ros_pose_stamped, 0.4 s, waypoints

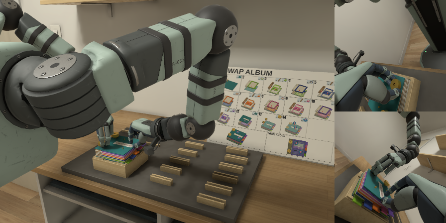R 425 -63 102, 15 53 -83, 22 80 55, 0, tips 13 31 104, 14 48 105, 5 37 62, -8 34 55. L 393 29 102, 1 -1 -100, 52 85 0, 16, tips 12 -25 104, 20 -55 105, 5 -52 104, -8 -36 47. Base. Camera -209 -526 470, 83 45 -33, 47 -88 -3
right_pose: {position: {x: 0.4246, y: -0.0634, z: 0.1018}, orientation: {x: 0.128, y: 0.949, z: 0.286, w: 0.038}}
right_gripper: {position: 0.0000}
right_thumb: {thumb_x: 0.0128, thumb_y: 0.0314, thumb_z: 0.1038}
right_index: {index_x: 0.0138, index_y: 0.0479, index_z: 0.1054}
right_middle: {middle_x: 0.0052, middle_y: 0.0369, middle_z: 0.0622}
right_ring: {ring_x: -0.0080, ring_y: 0.0337, ring_z: 0.0555}
left_pose: {position: {x: 0.3931, y: 0.0293, z: 0.1020}, orientation: {x: 0.270, y: 0.963, z: -0.001, w: 0.007}}
left_gripper: {position: 0.0158}
left_thumb: {thumb_x: 0.0121, thumb_y: -0.0249, thumb_z: 0.1039}
left_index: {index_x: 0.0195, index_y: -0.0549, index_z: 0.1052}
left_middle: {middle_x: 0.0054, middle_y: -0.0517, middle_z: 0.1039}
left_ring: {ring_x: -0.0084, ring_y: -0.0363, ring_z: 0.0470}
base: {forward: 0.0000, left: 0.0000, turn_left: 0.000}

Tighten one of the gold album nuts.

right_pose: {position: {x: 0.4242, y: -0.0596, z: 0.0949}, orientation: {x: 0.124, y: 0.950, z: 0.283, w: 0.035}}
right_gripper: {position: 0.0042}
right_thumb: {thumb_x: 0.0146, thumb_y: 0.0252, thumb_z: 0.1062}
right_index: {index_x: 0.0138, index_y: 0.0478, index_z: 0.1054}
right_middle: {middle_x: 0.0052, middle_y: 0.0369, middle_z: 0.0623}
right_ring: {ring_x: -0.0081, ring_y: 0.0343, ring_z: 0.0550}
left_pose: {position: {x: 0.3918, y: 0.0312, z: 0.1021}, orientation: {x: 0.348, y: 0.938, z: 0.001, w: 0.004}}
left_gripper: {position: 0.0007}
left_thumb: {thumb_x: 0.0124, thumb_y: -0.0453, thumb_z: 0.0974}
left_index: {index_x: 0.0185, index_y: -0.0428, index_z: 0.1014}
left_middle: {middle_x: 0.0053, middle_y: -0.0456, middle_z: 0.1016}
left_ring: {ring_x: -0.0084, ring_y: -0.0352, ring_z: 0.0472}
base: {forward: -0.0001, left: 0.0000, turn_left: 0.000}
